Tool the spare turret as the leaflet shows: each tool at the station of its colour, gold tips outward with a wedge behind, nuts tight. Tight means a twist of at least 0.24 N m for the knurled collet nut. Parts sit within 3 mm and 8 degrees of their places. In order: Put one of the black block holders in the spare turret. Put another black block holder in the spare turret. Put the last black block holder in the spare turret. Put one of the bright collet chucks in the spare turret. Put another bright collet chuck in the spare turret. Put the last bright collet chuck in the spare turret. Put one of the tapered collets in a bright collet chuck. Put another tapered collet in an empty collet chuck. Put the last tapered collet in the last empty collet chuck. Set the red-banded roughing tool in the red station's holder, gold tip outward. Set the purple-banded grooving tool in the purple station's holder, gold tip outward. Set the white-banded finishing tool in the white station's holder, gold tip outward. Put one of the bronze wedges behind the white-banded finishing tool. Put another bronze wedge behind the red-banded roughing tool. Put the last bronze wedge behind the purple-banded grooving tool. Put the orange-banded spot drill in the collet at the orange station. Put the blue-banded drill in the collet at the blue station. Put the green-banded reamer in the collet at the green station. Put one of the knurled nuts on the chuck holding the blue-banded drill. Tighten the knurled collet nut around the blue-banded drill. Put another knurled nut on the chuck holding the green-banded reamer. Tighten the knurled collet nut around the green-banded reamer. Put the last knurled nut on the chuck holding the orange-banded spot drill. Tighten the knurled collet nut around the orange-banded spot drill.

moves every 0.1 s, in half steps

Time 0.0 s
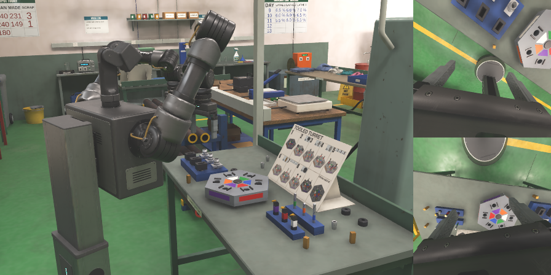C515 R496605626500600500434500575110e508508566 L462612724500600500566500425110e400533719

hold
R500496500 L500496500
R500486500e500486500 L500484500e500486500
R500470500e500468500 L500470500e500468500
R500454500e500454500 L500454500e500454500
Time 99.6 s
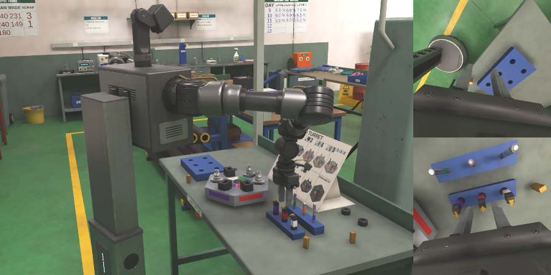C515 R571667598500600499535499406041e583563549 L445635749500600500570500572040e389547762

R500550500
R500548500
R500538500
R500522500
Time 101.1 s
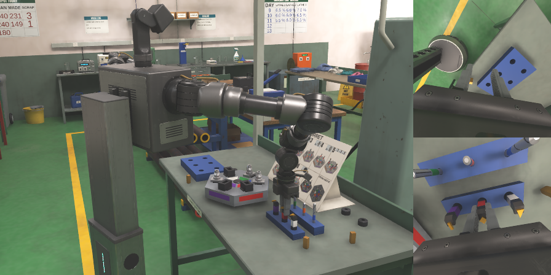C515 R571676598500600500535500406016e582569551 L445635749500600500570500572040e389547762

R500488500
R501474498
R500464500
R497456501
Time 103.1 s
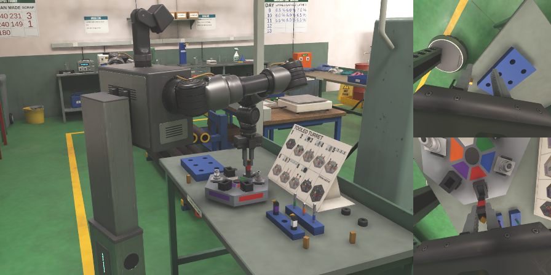C515 R541647653501600500594499534016e575550611 L445635749500600500570500572040e389547762

R499518502
R501508498
hold
hold
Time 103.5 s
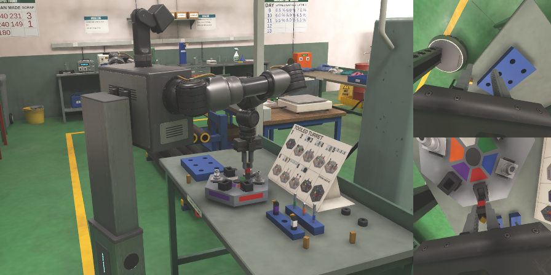C515 R541650653500600500594499535016e575552612 L445635749500600500570500572040e389547762

hold
R500512500
R500526500502498501500
R500538500
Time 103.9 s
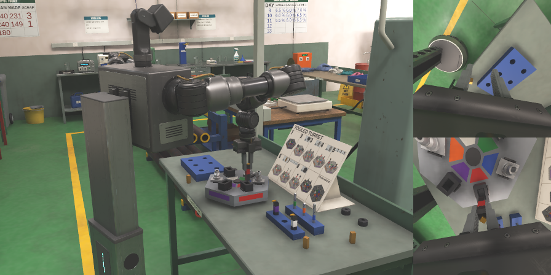C515 R541652653501600500594500535016e575554612 L445635749500600500570500572040e389547762

R500542500
R500538500
R500532500
R500518500
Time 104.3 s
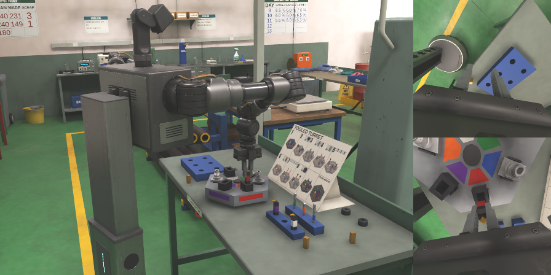C515 R541660653500600501593500535016e575560613 L445635749500600500570500572040e389547762

hold
hold
R500502500500500500524
hold
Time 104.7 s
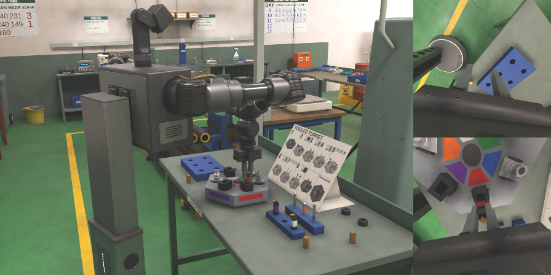C515 R541661653500600501593499535016e575561613 L445635749500600500570500572040e389547762

hold
hold
hold
hold
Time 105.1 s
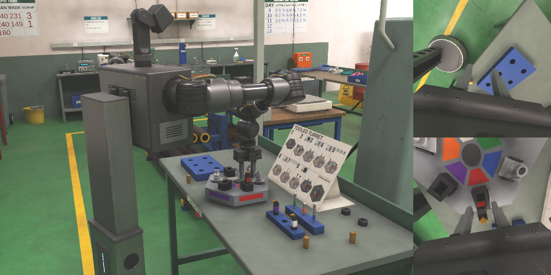C515 R541661654500600501593500535040e575561613 L445635749500600500570500572040e389547762

R501494498
R501476498
R501456498500502500500
R505442489500514500500
